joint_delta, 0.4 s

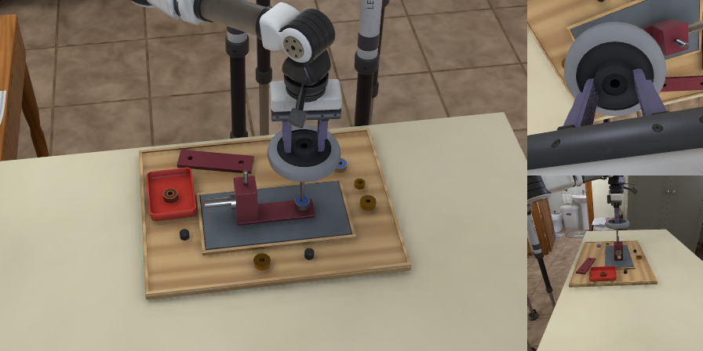R joints 39 104 -79 100 -75 98 49, 722 112 193, 1 0 -100, 25 -97 0, 44. Torso joints 603. Base. Camera 1763 281 1227, -67 -15 -73, -21 98 -1

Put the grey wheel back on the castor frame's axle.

R504487484513485485504490 B500500500
